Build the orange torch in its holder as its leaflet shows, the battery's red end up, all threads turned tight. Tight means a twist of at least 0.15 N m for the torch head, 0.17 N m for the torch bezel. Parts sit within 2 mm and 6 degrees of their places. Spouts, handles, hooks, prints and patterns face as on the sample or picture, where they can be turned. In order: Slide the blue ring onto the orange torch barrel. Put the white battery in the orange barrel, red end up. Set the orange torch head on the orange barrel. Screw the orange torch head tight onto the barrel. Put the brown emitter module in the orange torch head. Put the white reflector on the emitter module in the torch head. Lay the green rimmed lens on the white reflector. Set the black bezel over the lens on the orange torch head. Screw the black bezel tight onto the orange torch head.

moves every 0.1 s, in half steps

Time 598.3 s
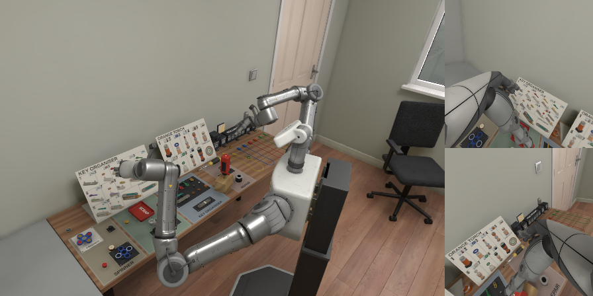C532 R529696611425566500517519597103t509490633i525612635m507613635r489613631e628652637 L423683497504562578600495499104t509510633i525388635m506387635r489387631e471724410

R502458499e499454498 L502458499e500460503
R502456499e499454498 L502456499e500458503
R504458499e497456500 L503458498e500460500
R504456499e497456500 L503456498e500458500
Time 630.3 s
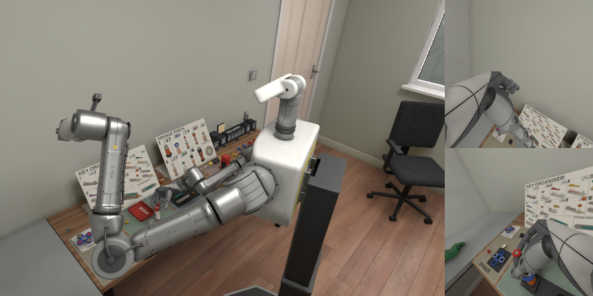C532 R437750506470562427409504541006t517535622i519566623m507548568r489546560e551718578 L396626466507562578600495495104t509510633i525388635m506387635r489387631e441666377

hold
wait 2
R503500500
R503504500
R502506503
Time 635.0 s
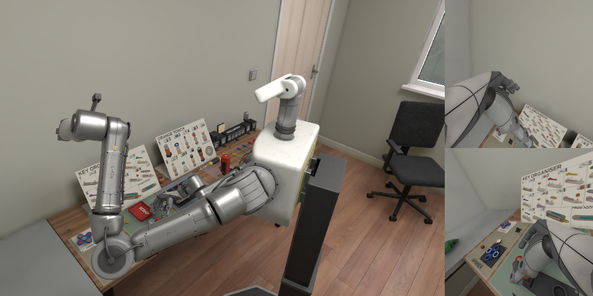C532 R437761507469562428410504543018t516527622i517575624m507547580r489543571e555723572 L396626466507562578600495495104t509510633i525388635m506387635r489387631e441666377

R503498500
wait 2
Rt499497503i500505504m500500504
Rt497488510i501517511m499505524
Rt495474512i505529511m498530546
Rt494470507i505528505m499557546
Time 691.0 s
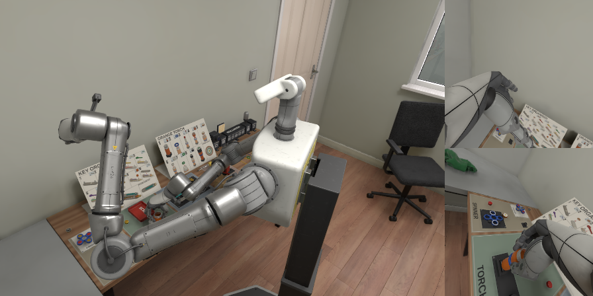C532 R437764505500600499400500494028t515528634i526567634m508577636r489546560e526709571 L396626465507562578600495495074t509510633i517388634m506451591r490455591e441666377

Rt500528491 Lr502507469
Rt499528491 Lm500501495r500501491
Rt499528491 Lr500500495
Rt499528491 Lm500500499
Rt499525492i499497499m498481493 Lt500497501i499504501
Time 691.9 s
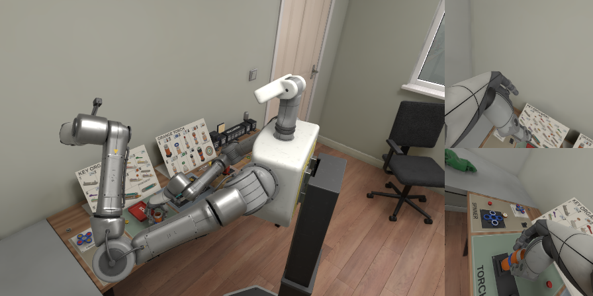C532 R437763505500600499400500495032t514525634i526568634m508578636r489546560e525709571 L395631466506563577600495496055t511499634i516402635m506453580r490457572e442668376

Rt500500499i500501500 L499574508498496501500t502491498i500510495
Rt500499500i500502500m499502500 L497592510497496502500t502491495i500510492
R503488500t499496500i500508501m499505500r500499502 L497606510496494501500t502490492i500509490
R503472500t499492500i500513501m499508499r500499505 L498618514496490501500t502491490i500509493
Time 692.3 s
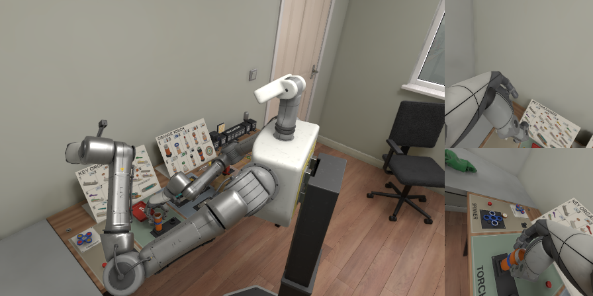C532 R437762505500600499400500495040t514522634i526574635m507582636r489546561e525709571 L394652468503565576600496500034t513485627i517417625m506453580r490457572e448681375

R504452505498500501500t499492500i500513501r500499506 L498622514493486501500t502491493i500504497
R503436510496502501500t499495500m500502499r500499506 L500622516490484500500t501497497i500504500
R506418521492508499500t500499500m500499500r500499505e492468529 L500618516487482503500i500502500
R506406533486514498500r500499504e497464538 L500618516484480502500t500500499
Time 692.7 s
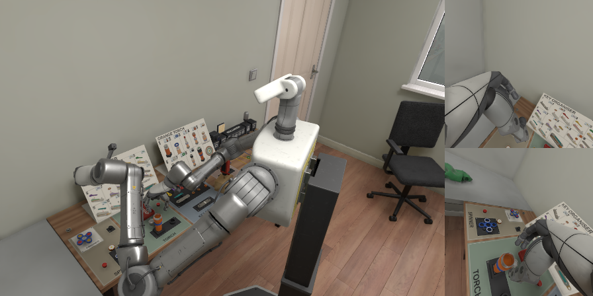C532 R437747508500600495400499498052t513516634i526584635m507585635r489544569e524705575 L392678470493570571599497513028t514481622i517421624m506453580r490457572e456695376

R507398551482520499500r500499503e511468547 L501618514483478501500t500498500
R509400569477526500500e526472553 L502618516482478499500t500499501
R511408585474530503500e543476558 L502616516480476498500t500495500i501506498m500500499r500499498
R514420596471532505500e557482557 L501614517478476497500t500499500i500501500m501500500r500500499
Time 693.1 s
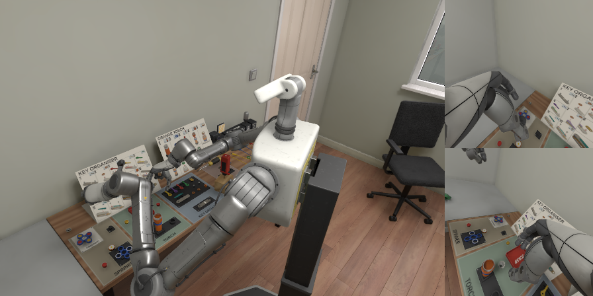C532 R439727523495597478402500518052t513517633i526585635m507585635r489543571e530699586 L391704473483579559596499529023t515478622i517424622m506453580r489456571e462706382

R516432604469532506500 L500616516476476496500t501499500i500498501
R516442612469534509500 L500616516475474494500m500500501r500500501
R516454614470534511500 L500614516474474493500t500499500i500499500e505528562
R517464616470536513500 L498612517474474490500e499520567
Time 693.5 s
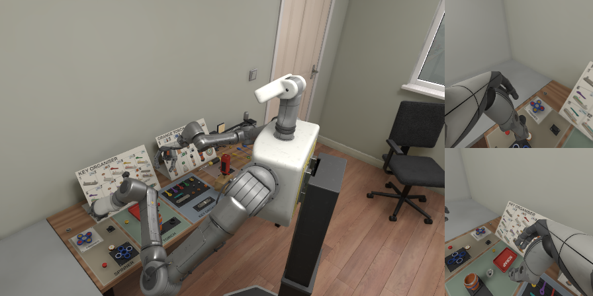C532 R441715546481589459409500542052t513517634i526585635m507585635r489543571e547697597 L390730476478589539589501546024t515478622i517421624m507453581r489457571e466714393

R517472619471536515500 L495614517475474487500e498516572
R517478619474534515500 L495612517473474485500e497514581
R518484618475532517500 L497612512473474485500e498510585
R520490619478532517500 L496612511475472484500e498504591
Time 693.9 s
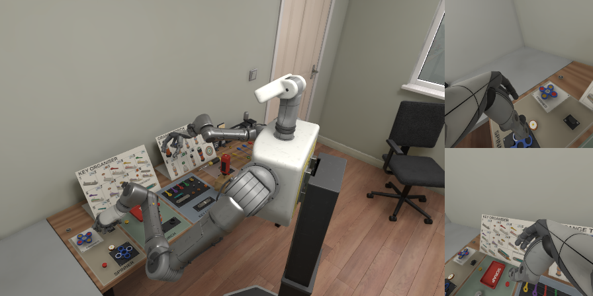C532 R444711571460576449422501563052t513517634i526585635m507585635r489543571e565698601 L389755478483597518578502562023t515477622i517422623m507453581r489456572e466717408

R518494613482528516500 L496604508476474483500e496498592
R516496604487524515500 L498594507479478483500e495492591
R512498590490518513500 L497580505483480485500e494486581
R510500574492514509500 L497564500489484489500
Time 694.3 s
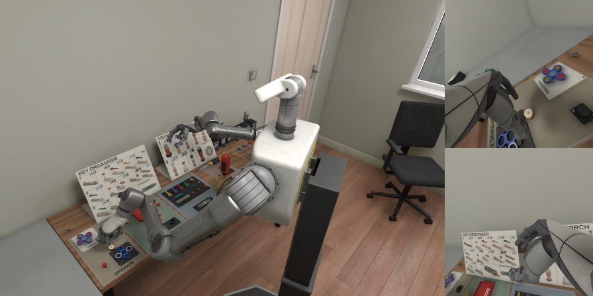C532 R446710593445566449433500574052t513517634i526585635m507585635r489543571e577699601 L389775479493600501567503574023t515477622i517422623m507453581r489456572e465716426

R508500552495510507500 L498548497493488491500
R506500533498506504500 L500534497494492492500
R504498518 L502518499
R502498506 L502506496499498498500
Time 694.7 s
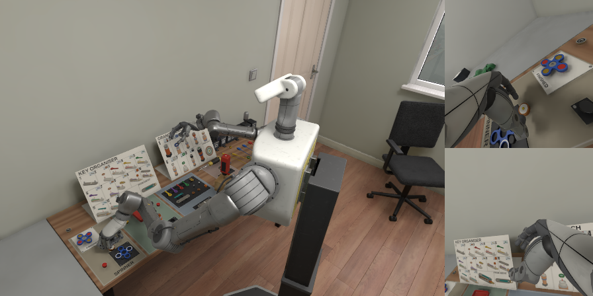C532 R447710600441564450436500576052t513517634i526585635m507585635r489543571e580699601 L389782479498600497564503577023t515477622i517422623m507453581r489456572e465714435

hold
hold
L502498499
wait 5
R501498494 L502496496
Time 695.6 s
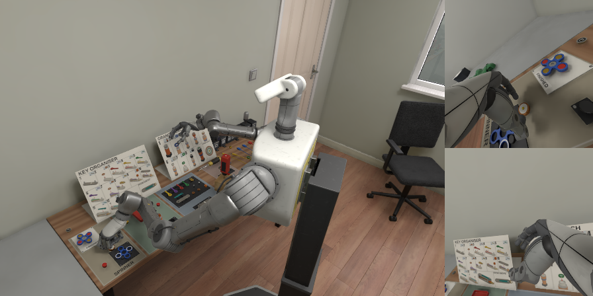C532 R447710600441564451436500577052t513517634i526585635m507585635r489543571e580699602 L389782479498600497564503577023t515477622i517422623m507453581r489456572e465714435

R499498493 L503496495
R499496493
R501496494 L502498496
hold
L500498497
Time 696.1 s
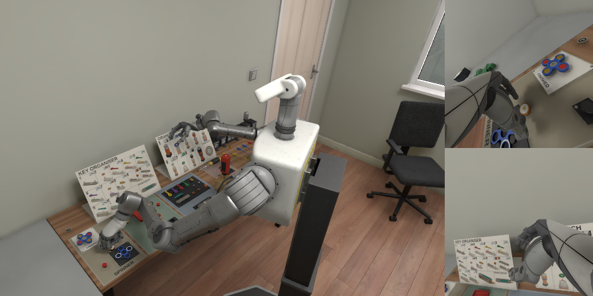C532 R446710600441564451436500577052t513517634i526585635m507585635r489543571e580699601 L389781479498600497564503577023t515477622i517422623m507453581r489456572e465714435

L500500497
L498504497
L498506497501500502500
L498506497
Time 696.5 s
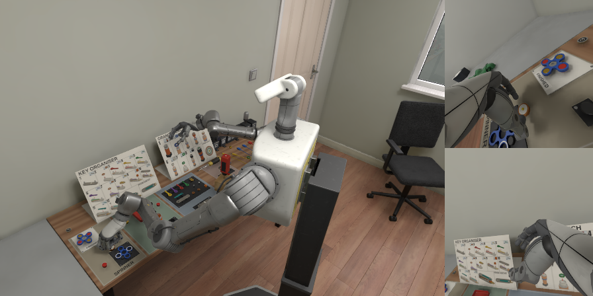C532 R446710600441564451436500577052t513517634i526585635m507585635r489543571e580699601 L388783479498600498564503577023t515477622i517422623m507453581r489456572e465714435

L498508497
L499510496
L500510497
L500510497
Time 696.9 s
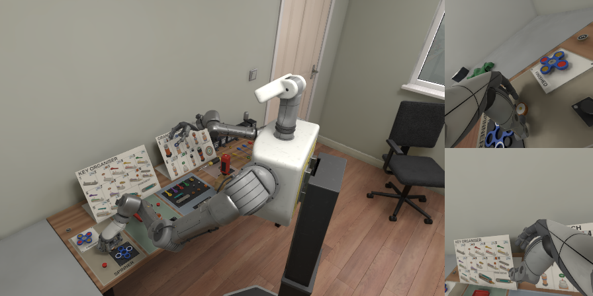C532 R446710600441564451436500577052t513517634i526585635m507585635r489543571e580699601 L388785478498600498564503577023t515477622i517422623m507453581r489456572e465714436

L500508497
L502508496
L502510496
L502510499
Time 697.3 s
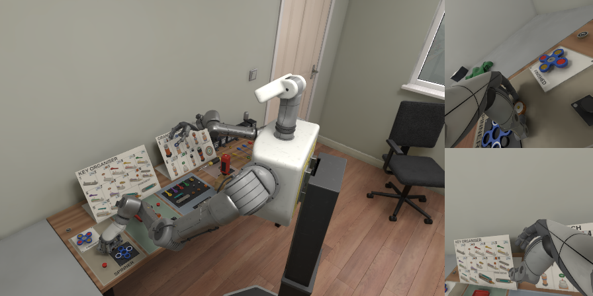C532 R446710600441564451436500577052t513517634i526585635m507585635r489543571e580699601 L388787478498600498564503577023t515477622i517422623m507453581r489456572e466714437

L502510499
L500498497
Lt500501501
hold
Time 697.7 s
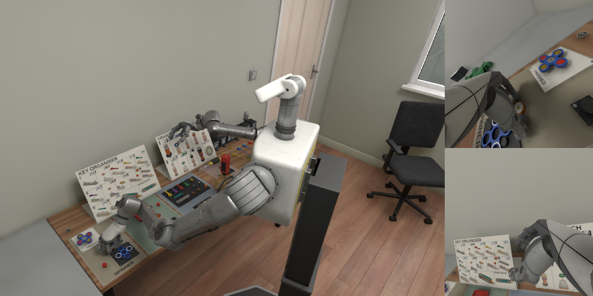C532 R446710600441564450436500577052t513517634i526585635m507585635r489543571e579699601 L387787478498600498564503577023t515477622i517422623m507453581r489456572e466714438

hold
hold
hold
L505500496
L508502497t500499500i500501500
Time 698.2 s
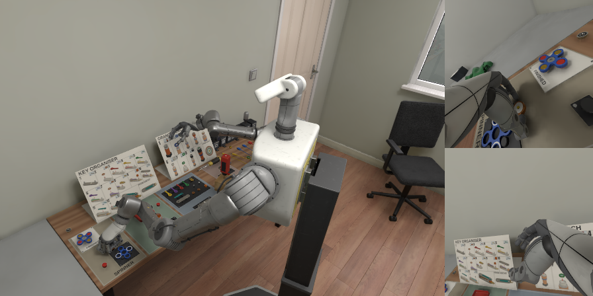C532 R446710600441564451436500577052t513517634i526585635m507585635r489543571e580699601 L388787478498600498564503577023t515477622i517422623m507453581r489456572e466714438

Lt501495500i501505500
hold
Li500505501
Lt501496501i500504501
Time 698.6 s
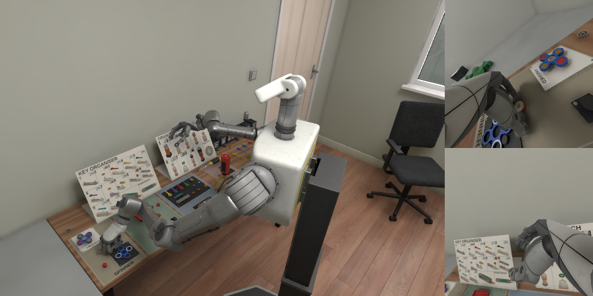C532 R446710600441564451436500577052t513517634i526585635m507585635r489543571e580699601 L388787478498600498563503577017t516473622i518426623m507453581r489456572e466715437

Li500505500
Lt500499500i500505500
Lt500499500i500503499m500500499
Lt500495499i501505498m500500497r500500497
Lt500495499m500500496
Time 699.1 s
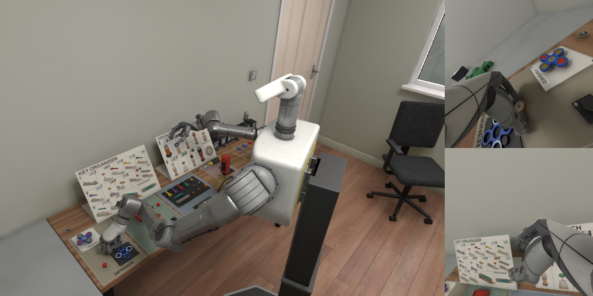C532 R446710600441564450436500577052t513517634i526585635m507585635r489543571e579699601 L388787478498600498563503577014t516471622i518429624m507453580r489456571e466715437

Lt500495499r500500497
L502496499t500495499m500500497r500500497
L500488497t500495499m500500497r500500497
L500480497
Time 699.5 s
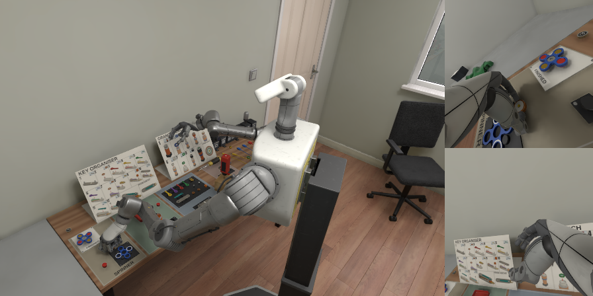C532 R446710600441564450436500577052t513517634i526585635m507585635r489543571e580699601 L388786478498600498564503577013t516471622i518429623m507453575r490456566e466715437

L502476496t500495499m500500497r500500497
L503472498
L502472496t500495499m500500497r500499498
L500482497
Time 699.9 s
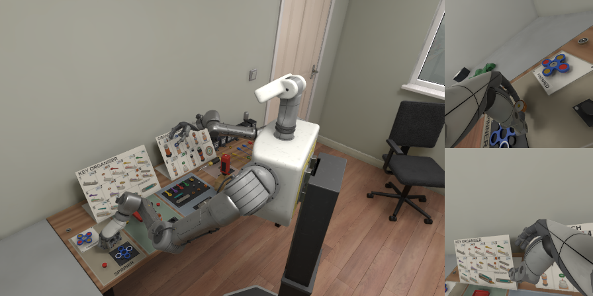C532 R446710600441564450436500577052t513517634i526585635m507585635r489543571e580699601 L388781478498600498564503577013t516471622i518429623m507453572r490456563e465715434

L500492497t500495499m500499498r500499499
hold
Lt500495499r499499499
L503496498
L504484499500504500500
